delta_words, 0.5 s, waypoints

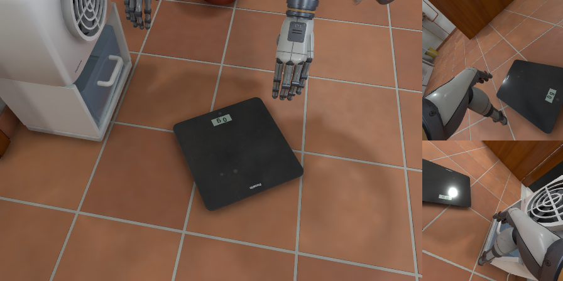R -166 651 801, 0 100 0, -18 0 -98, 96, tips 15 -12 123, 21 106 124, 4 106 125, -13 107 122, -28 104 102. L 162 632 551, 0 100 0, 18 0 98, 96, tips 15 12 123, 21 -106 124, 4 -106 125, -13 -107 122, -28 -104 102. Camera 920, 0 86 51, 100 0 0

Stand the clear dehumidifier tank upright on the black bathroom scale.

R right 15 down 31 near 31 tipnear 8 cw 7 tipleft 5 L right 68 up 32 near 44
